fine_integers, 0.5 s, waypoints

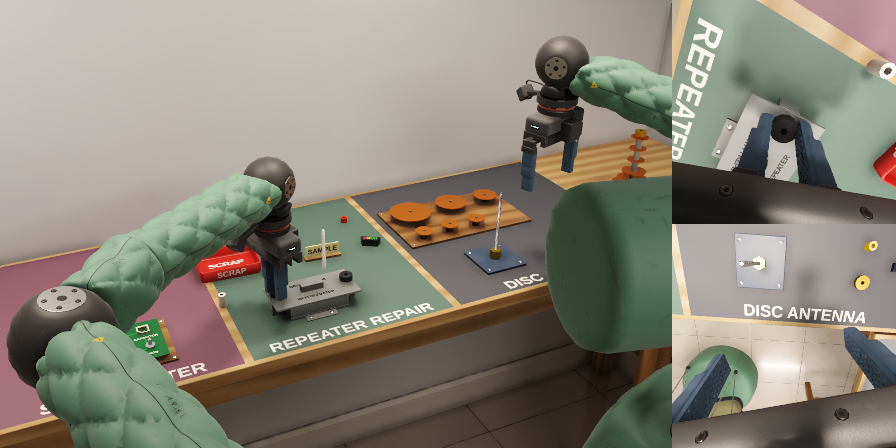R 630 -638 987, 0 0 -100, 0 -100 0, 110. L 856 -178 829, 0 0 -100, 100 -4 0, 23. Camera -88 461 1560, 68 -56 -47, -64 -76 -2
63031,-63783,98738,-31409,2,29,11000,85584,-17784,82855,22621,21768,-33,2347

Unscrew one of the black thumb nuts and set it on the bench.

63038,-63781,98734,-31416,2,13,11000,85577,-17799,82880,7669,30449,3,0
